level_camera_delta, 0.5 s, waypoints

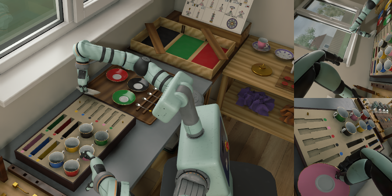R -214 1125 1389, 6 95 31, -14 31 -94, 0, tips 13 34 104, 19 44 105, 5 44 104. L -123 930 741, -54 77 34, 18 50 -84, 81, tips 13 10 103, 18 -89 104, 3 -90 105. Camera 1259, 4 64 77, 100 -7 0

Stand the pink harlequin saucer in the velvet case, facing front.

R450470430473559513501t503521490i498490495m499491495 L500500499500500501500t500500500i500500500m500500500
